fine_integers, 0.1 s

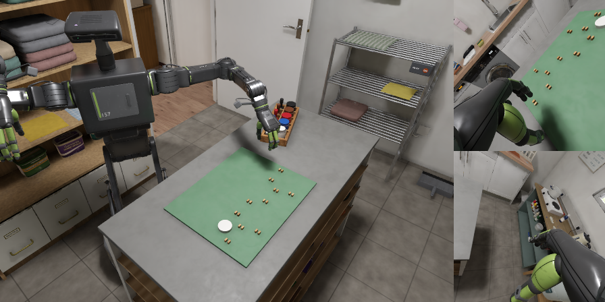R 410 -271 381, 0 0 -100, 100 0 0, 96, tips 15 -12 123, 21 106 124, 4 106 125, -13 107 122, -28 104 102. L 342 557 132, 0 1 -100, -97 -25 0, 67, tips 15 -6 124, 24 -88 126, 7 -87 126, -10 -40 66, -21 -39 60. Base. Camera 1272 53 908, -74 26 -62, 34 94 0
41047,-27057,38090,-22204,-22205,35,9600,1494,-1202,12307,2112,10563,12425,394,10632,12533,-1255,10667,12163,-2815,10435,10223,34223,55667,13182,-24755,19234,111,6666,1475,-589,12441,2419,-8766,12553,670,-8743,12554,-975,-4009,6590,-2103,-3884,5972,0,0,0

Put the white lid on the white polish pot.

41078,-27055,38082,-22206,-22207,24,9600,1492,-1200,12307,2112,10562,12425,393,10631,12533,-1256,10666,12164,-2815,10434,10224,37927,51997,13267,-24751,19221,43,6662,1481,-592,12446,2423,-8767,12551,675,-8734,12558,-984,-4050,6573,-2078,-3887,5987,1,-4,0
